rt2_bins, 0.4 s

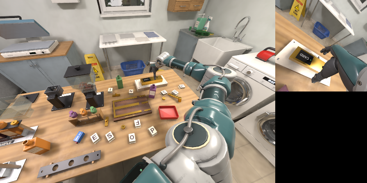R 524 -599 138, -3 0 -100, 88 -48 -2, 94, tips 15 -8 124, 24 101 126, 7 101 125, -10 40 66, -21 39 59. Base. Head -41 47. Camera 112 -59 635, 51 -45 -73, -66 -75 0

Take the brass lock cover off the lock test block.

0 141 130 118 131 125 134 7 128 128 128 128 128 128 128 128 128 128 128 128 128 128 128 128 128 128 128 128
